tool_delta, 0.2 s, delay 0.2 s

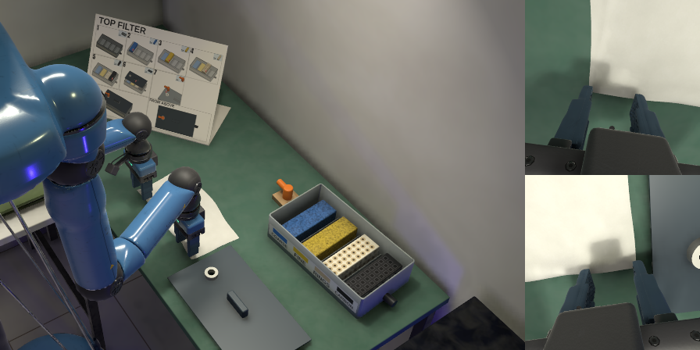R -115 1425 1174, 0 100 0, 60 0 -80, 45. L -251 1425 1363, 0 100 0, 57 0 -82, 45. Base. Camera 1461, 4 70 71, 100 -5 0

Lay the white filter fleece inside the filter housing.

R500500525501500502490 L500500525500500499490 B500500500
